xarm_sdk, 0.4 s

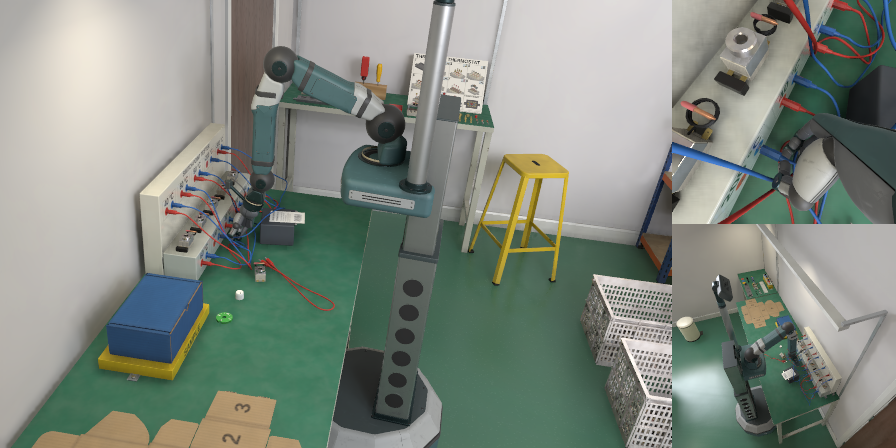R 493 111 829, 33 64 -70, 5 -75 -66, 0, tips 16 38 104, 19 50 107, 7 45 63. Base. Camera -120 1718 1824, 15 -87 -47, -97 -21 8
arm.set_servo_cartesian([492.9, 111.4, 828.6, -136.4, -16.4, -11.2])
arm.set_gripper_position(0)
arm.move_thumb(15.9, 38.2, 103.5)
arm.move_index(19.3, 50.4, 107.5)
arm.move_middle(6.7, 44.8, 63.1)
base.move(0.0, 0.0, 0.0)

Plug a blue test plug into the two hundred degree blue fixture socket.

arm.set_servo_cartesian([509.1, 114.5, 831.1, -136.2, -16.9, -11.1])
arm.move_thumb(19.6, 52.9, 96.4)
arm.move_index(23.0, 34.1, 95.3)
arm.move_middle(6.6, 44.8, 62.9)
